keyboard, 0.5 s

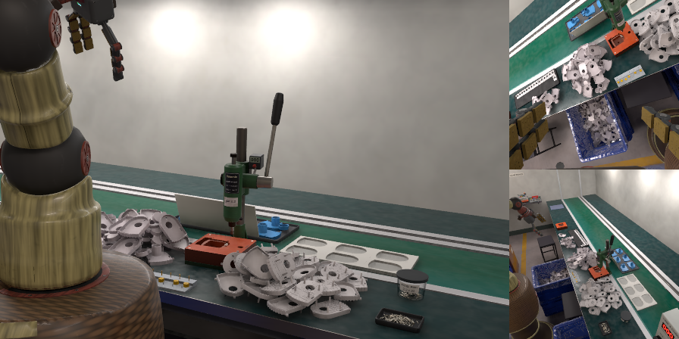R -333 36 1286, -2 85 52, 67 40 -62, 132. Base. Camera 596, 1 20 98, 100 -3 0

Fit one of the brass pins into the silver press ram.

> d1 s1 B 53 31 -3.3
